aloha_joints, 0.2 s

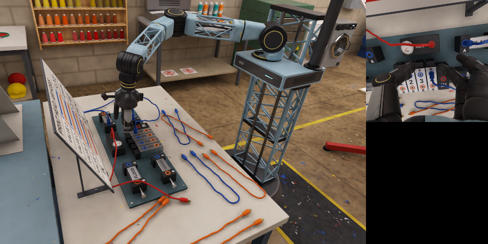R joints 37 86 80 84 89 -77 -31, 869 23 115, 10 -2 -99, -20 -98 0, 52, tips 0 -39 176, 30 79 178, 0 37 178, -30 103 173. Torso joints 639. Base. Camera 1156 931 746, -46 -71 -54, -87 49 8
[0.654, 1.503, 1.403, 1.469, 1.561, -1.347, -0.547, 0.34, 0.000, -0.039, 0.176, 0.030, 0.079, 0.178, 0.000, 0.037, 0.178, -0.030, 0.103, 0.173, 0.639, 0.000, 0.000, 0.000]

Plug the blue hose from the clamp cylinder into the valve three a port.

[0.652, 1.467, 1.444, 1.474, 1.630, -1.419, -0.558, 0.34, 0.000, -0.040, 0.176, 0.030, 0.079, 0.178, 0.000, 0.036, 0.177, -0.030, 0.103, 0.173, 0.639, 0.000, 0.000, 0.000]
